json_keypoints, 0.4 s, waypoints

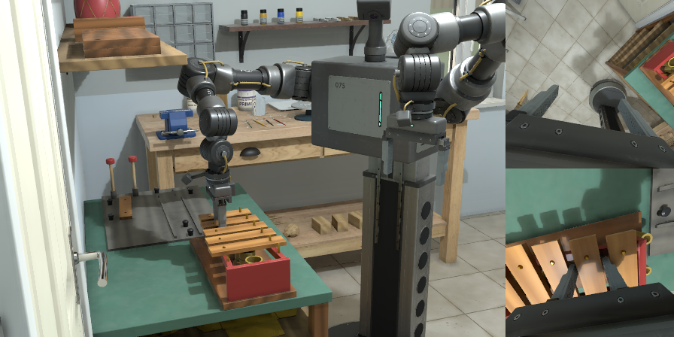R 536 -178 117, 0 0 -100, -48 -88 0, 46. L 499 389 364, 0 0 -100, 0 -100 0, 110. Base. Camera 1559 967 740, -68 -67 -29, -70 72 -3
{"right": {"points": [535.6, -178.7, 236.6, 551.7, -149.2, 116.8, 519.8, -207.3, 116.5]}, "left": {"points": [499.5, 389.2, 483.9, 499.5, 324.1, 363.9, 499.4, 454.1, 363.9]}, "base": [0.0, 0.0, 0.000]}

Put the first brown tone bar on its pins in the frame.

{"right": {"points": [535.8, -179.7, 251.0, 551.9, -150.2, 131.2, 520.0, -208.3, 130.9]}, "left": {"points": [499.4, 389.0, 484.0, 499.4, 324.0, 364.1, 499.4, 454.0, 364.0]}, "base": [-0.1, 0.0, 0.000]}
